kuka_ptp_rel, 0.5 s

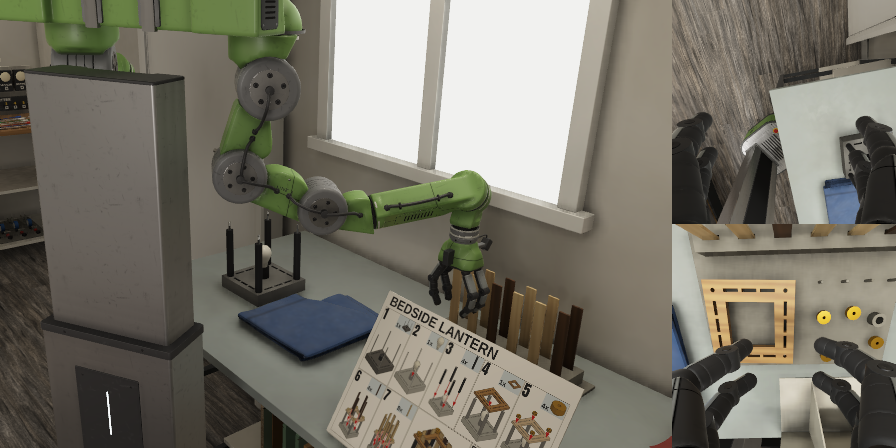R joints 59 -18 71 47 136 125 -163, 292 -550 188, 0 1 -100, -50 -86 -1, 56, tips 19 -36 147, 18 36 146, -18 36 146, -18 -35 147. L joints 30 -4 82 39 108 162 -144, 470 421 340, 0 -1 -100, 75 -66 0, 126, tips 18 74 147, 18 -74 147, -18 -74 147, -18 74 147. Torso joints 846. Base. Camera -1012 -714 826, 89 30 -34, 34 -94 4

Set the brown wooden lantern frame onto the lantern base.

R: PTP_REL {A1 -0.01, A2 4.08, A3 -11.36, A4 -0.87, A5 6.65, A6 -12.24, A7 6.67}
R: GRIP(55.5)
L: PTP_REL {A1 0.01, A2 -0.08, A3 0.08, A4 0.02, A5 -0.02, A6 0.02, A7 -0.03}
